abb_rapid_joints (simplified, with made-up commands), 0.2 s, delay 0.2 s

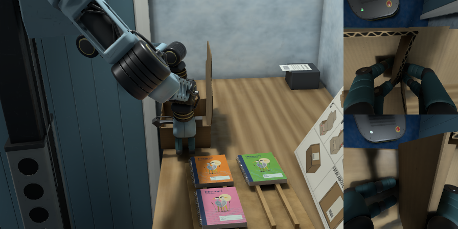R joints 40 36 -91 94 49 -48 -15, 348 -66 0, 5 30 -95, 14 94 30, 15, tips 19 -15 109, 19 16 110, -19 16 110, -19 -15 109. L joints -1 14 -29 98 6 -84 -70, 383 148 21, 14 3 -99, 18 98 5, 0, tips 18 -4 123, 19 -19 131, -19 -5 131, -19 9 132. Torso joints 870. Base. Camera 189 -1175 610, 10 91 -40, 99 -13 -5
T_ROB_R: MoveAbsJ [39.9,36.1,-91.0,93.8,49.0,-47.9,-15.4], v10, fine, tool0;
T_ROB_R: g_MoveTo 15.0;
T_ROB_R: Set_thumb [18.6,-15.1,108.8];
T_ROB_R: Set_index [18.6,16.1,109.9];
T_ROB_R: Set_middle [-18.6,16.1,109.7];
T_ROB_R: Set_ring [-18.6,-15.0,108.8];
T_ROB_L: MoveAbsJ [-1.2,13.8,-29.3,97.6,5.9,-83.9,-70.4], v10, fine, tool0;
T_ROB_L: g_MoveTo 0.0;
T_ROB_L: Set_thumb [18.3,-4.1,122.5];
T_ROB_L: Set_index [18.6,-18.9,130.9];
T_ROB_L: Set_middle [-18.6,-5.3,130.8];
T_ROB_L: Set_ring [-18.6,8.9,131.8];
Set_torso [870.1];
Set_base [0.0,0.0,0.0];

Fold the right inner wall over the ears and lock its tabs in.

T_ROB_R: MoveAbsJ [39.6,34.7,-91.5,92.0,48.2,-48.8,-15.0], v40, fine, tool0;
T_ROB_R: g_MoveTo 9.3;
T_ROB_R: Set_thumb [18.6,-14.7,108.5];
T_ROB_R: Set_index [18.6,10.6,106.7];
T_ROB_R: Set_middle [-18.6,10.3,106.9];
T_ROB_R: Set_ring [-18.6,-14.7,108.3];
T_ROB_L: MoveAbsJ [-1.8,14.3,-29.7,100.0,4.8,-85.2,-69.5], v50, fine, tool0;
T_ROB_L: Set_thumb [18.6,-15.9,113.1];
T_ROB_L: Set_index [18.6,-11.7,131.3];
T_ROB_L: Set_middle [-18.6,8.4,123.8];
T_ROB_L: Set_ring [-18.6,-8.6,123.5];
Set_torso [869.1];
Set_base [0.0,-0.1,0.0];
